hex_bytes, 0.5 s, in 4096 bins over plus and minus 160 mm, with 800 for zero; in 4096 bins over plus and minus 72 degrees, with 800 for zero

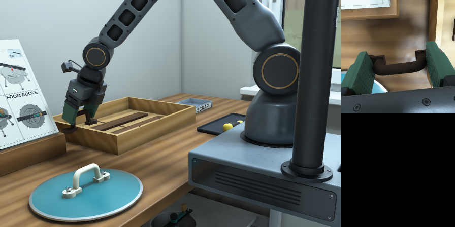R -255 243 940, -38 91 19, 46 1 89, 71. Base. Camera 368, 0 25 97, 100 1 0

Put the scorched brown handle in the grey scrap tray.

8A1E505987C67F986E59A800800800
